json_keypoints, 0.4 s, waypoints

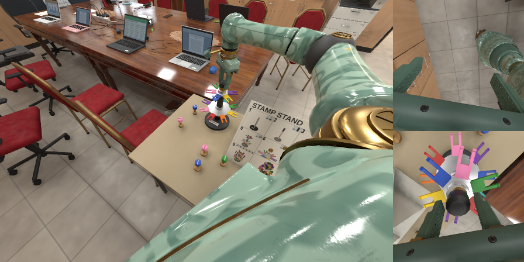R 487 -482 1044, 0 -1 -100, 96 -29 0, 48. L 170 502 1313, 0 0 -100, 0 -100 0, 110. Base. Head -37 53. Camera 108 -44 1422, 49 -36 -79, -60 -80 0
{"right": {"points": [487.5, -481.3, 1164.0, 455.0, -472.3, 1043.9, 520.0, -492.2, 1044.1]}, "left": {"points": [169.7, 502.1, 1433.2, 169.6, 437.1, 1313.2, 169.6, 567.1, 1313.2]}, "base": [0.0, 0.0, 0.000], "head": [-0.638, 0.919]}

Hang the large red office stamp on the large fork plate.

{"right": {"points": [488.3, -481.4, 1166.6, 455.8, -472.2, 1046.6, 520.6, -492.6, 1046.7]}, "left": {"points": [169.8, 502.1, 1433.2, 169.7, 437.0, 1313.2, 169.7, 567.0, 1313.2]}}
